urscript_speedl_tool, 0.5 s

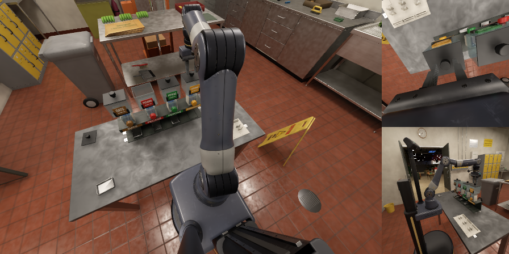R 5 394 622, 0 100 0, -91 0 -41, 38. Base. Head -24 56. Camera 751, 0 83 56, 100 0 0

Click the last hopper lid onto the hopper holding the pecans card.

speedl(in_tool([0.103, 0.026, -0.076, 0.00, 0.00, 0.00]), a=5)
rq_move(149)
set_base([0.000, 0.000, 0.000])
set_head([0.00, 0.00])
